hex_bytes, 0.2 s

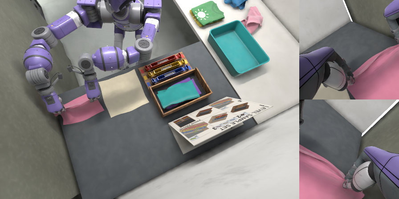R -439 846 220, -7 100 -5, 37 -2 -93, 0, tips 14 38 125, 17 52 126, 6 45 62, -10 43 56. L -287 846 292, -14 99 -3, -28 -1 96, 0, tips 18 -47 122, 20 -61 124, 7 -45 63, -10 -43 56. Base. Camera 933, 4 95 32, 100 -4 0

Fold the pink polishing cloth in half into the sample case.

7F880377F800800800FF080080080080080080080080080080080080080F7FD787800800800FFF800800800800800800800800800800800800800800800
